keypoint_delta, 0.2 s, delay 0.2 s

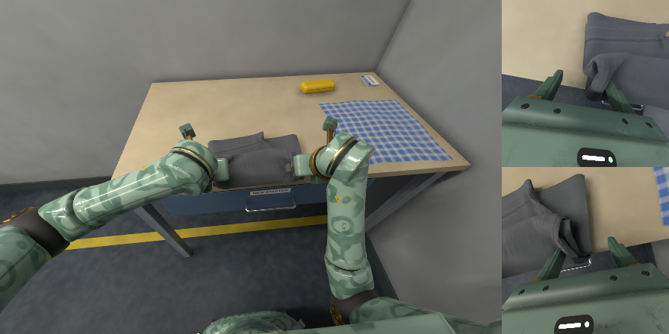R 150 418 329, -5 82 57, 100 0 9, 80. L -111 414 306, -5 82 56, 100 0 10, 80. Base. Head -6 52. Camera 1266, 0 79 62, 100 0 0

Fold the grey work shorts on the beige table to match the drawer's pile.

R518470493500499501500499501 L486470490498499501498499501 B500500500
